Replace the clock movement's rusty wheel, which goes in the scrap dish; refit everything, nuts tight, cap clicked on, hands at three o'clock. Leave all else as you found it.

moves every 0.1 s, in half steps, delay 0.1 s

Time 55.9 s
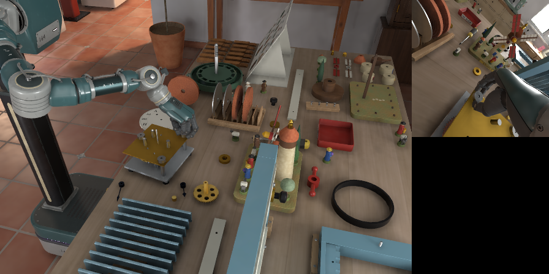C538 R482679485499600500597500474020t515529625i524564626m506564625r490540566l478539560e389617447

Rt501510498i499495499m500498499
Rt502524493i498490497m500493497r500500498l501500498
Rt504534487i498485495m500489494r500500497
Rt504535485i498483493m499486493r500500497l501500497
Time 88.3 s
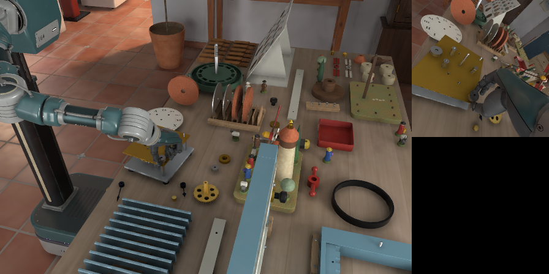C538 R472679450500600500559499581020t516529625i524563626m506563625r490540566l478539560e380617441

R442496514t499502500
R435496542
R458500548
R508502525t500499500
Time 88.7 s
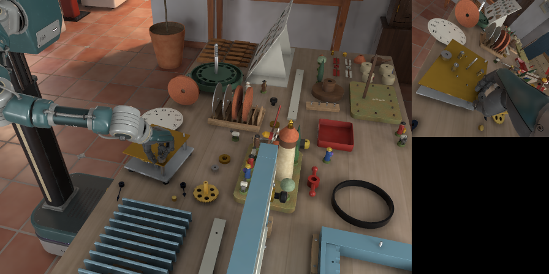C538 R462678456501600500559499581019t515530625i524564626m506565626r490540566l478539560e369616435

R553500492e560502528
R560500464
R534496455t497504499
R481498482
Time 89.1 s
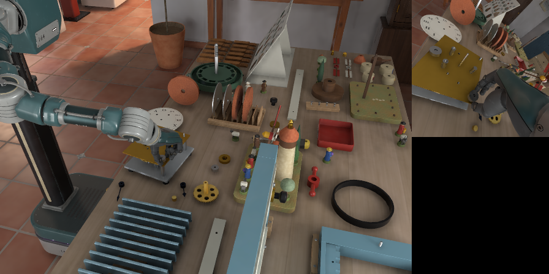C538 R472679450500600500559499581020t515529625i524563626m506563625r490540566l478539560e380616441

R443496513
R437496542
R461500548
R511502522
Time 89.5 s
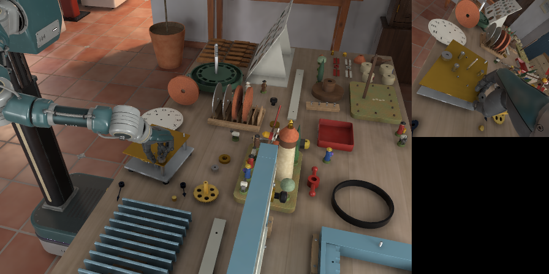C538 R462678456501600500559499581019t515530624i524564626m506565626r490540566l478539560e369616435

R550500492
R555500467
R536498459
R515498476t499505499
